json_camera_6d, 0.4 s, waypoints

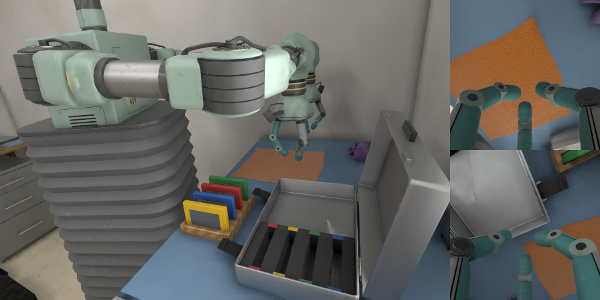R 180 4 669, 10 93 35, -18 -33 93, 31, tips 0 -27 146, 19 11 146, -19 11 146. L 287 -84 909, 11 93 36, 93 4 -37, 19, tips 0 23 144, 13 -7 142, -13 -7 142. Base. Camera 1204, -11 -93 -35
{"right": {"position": [0.180, 0.004, 0.669], "rotation": [-0.979, 0.158, -0.129, -0.176, -0.332, 0.927], "gripper": 0.031, "thumb": [0.000, -0.027, 0.146], "index": [0.019, 0.011, 0.146], "middle": [-0.019, 0.011, 0.146]}, "left": {"position": [0.287, -0.084, 0.909], "rotation": [0.360, -0.370, 0.856, 0.927, 0.035, -0.374], "gripper": 0.019, "thumb": [0.000, 0.023, 0.144], "index": [0.013, -0.007, 0.142], "middle": [-0.013, -0.007, 0.142]}, "base": [0.000, 0.000, 0.000]}

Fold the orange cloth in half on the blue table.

{"right": {"position": [0.233, 0.033, 0.736], "rotation": [-0.955, 0.195, -0.221, -0.275, -0.314, 0.909], "gripper": 0.035, "thumb": [0.000, -0.026, 0.147], "index": [0.022, 0.013, 0.147], "middle": [-0.023, 0.013, 0.147]}, "left": {"position": [0.340, -0.055, 0.950], "rotation": [-0.105, -0.344, 0.933, 0.989, -0.137, 0.061], "gripper": 0.036, "thumb": [0.000, 0.026, 0.146], "index": [0.023, -0.013, 0.146], "middle": [-0.023, -0.013, 0.146]}, "base": [0.000, 0.000, 0.000]}
